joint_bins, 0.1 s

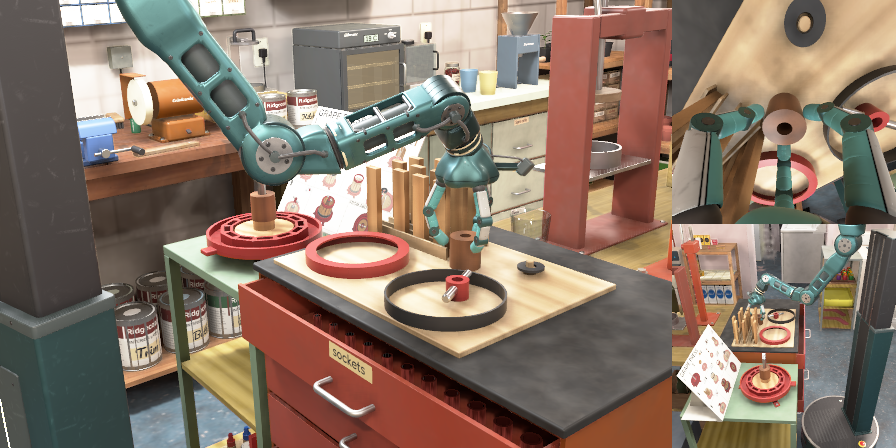R joints 39 26 82 24 -76 143, 490 -281 60, 0 0 -100, -100 2 1, 53, tips 0 -35 152, 30 17 153, -30 18 152. Torso joints 834. Base. Camera -541 -871 481, 73 61 -32, 63 -77 -4

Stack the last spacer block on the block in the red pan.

128 128 128 128 128 128 78 128 129 128 126 127 128 129 127 128 128 128 128 128
